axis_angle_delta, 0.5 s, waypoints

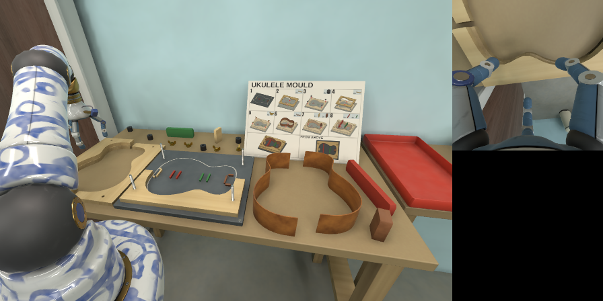R 537 400 99, -1 -1 -100, -78 62 1, 102, tips 0 -60 146, 51 29 146, -51 30 146. Base. Camera -77 -302 463, 84 20 -51, 21 -98 -4

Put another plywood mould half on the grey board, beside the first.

position: 0.4 0.8 -0.1; rotation: 0.23 -0.23 0.95 2.6; gripper: 10.2; thumb: 0.0 0.1 0.0; index: 0.0 0.0 0.0; middle: 0.1 -0.1 0.0
base: 0.0 0.1 0.0
